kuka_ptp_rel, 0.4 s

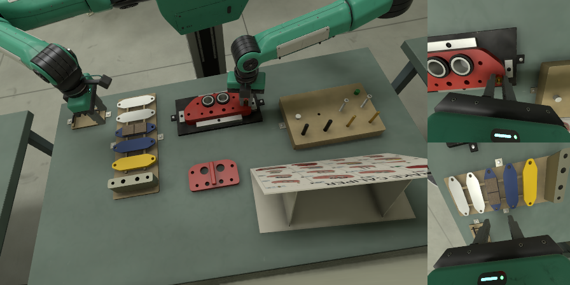R joints 126 85 -119 128 -84 93 -41, 409 -419 954, 0 0 -100, 99 -12 0, 41. L joints 94 25 -102 118 -92 79 -109, 447 32 861, 0 0 -100, 38 92 0, 16. Torso joints 560. Base. Camera 918 -126 1541, -46 2 -89, 25 96 -11

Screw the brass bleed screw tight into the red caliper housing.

L: PTP_REL {A1 0.00, A2 0.11, A3 0.01, A4 0.19, A5 -0.12, A6 -0.04, A7 -1.16}
L: GRIP(26.0)
